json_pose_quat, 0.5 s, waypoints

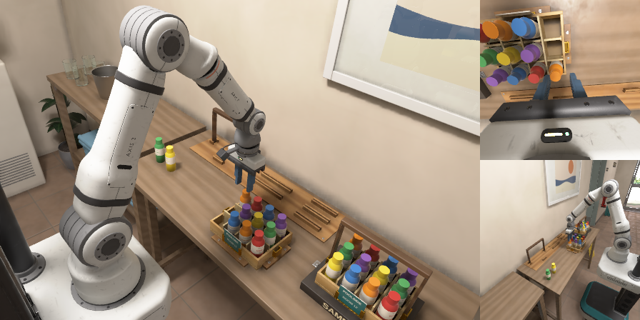R 508 12 126, 0 0 -100, -1 100 0, 39. Base. Camera -86 -542 793, 58 57 -58, 73 -69 6
{"arm": {"position": [0.508, 0.012, 0.126], "rotation": [0.002, -0.007, 1.000, 0.001], "gripper": 0.039}, "base": [0.000, 0.000, 0.000]}

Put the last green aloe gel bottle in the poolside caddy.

{"arm": {"position": [0.493, 0.206, 0.130], "gripper": 0.046}}
